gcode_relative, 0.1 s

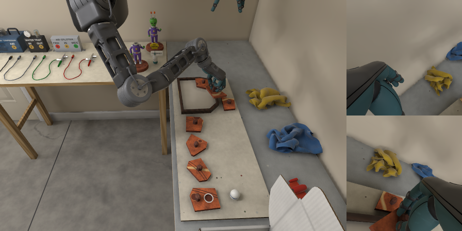R 511 -161 108, 1 0 -100, 95 -30 1, 9, tips 15 33 124, 23 56 125, 6 59 125, -10 43 56. L 532 3 411, 0 0 -100, -100 0 0, 96, tips 15 12 123, 21 -106 124, 4 -106 125, -13 -107 122. Base. Camera 362 -1014 762, -4 71 -71, 100 6 0

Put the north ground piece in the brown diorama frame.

T1 G91 G1 X-4.0 Y14.0 Z-4.2 A-0.2 B-0.2 C-8.8 S0.0
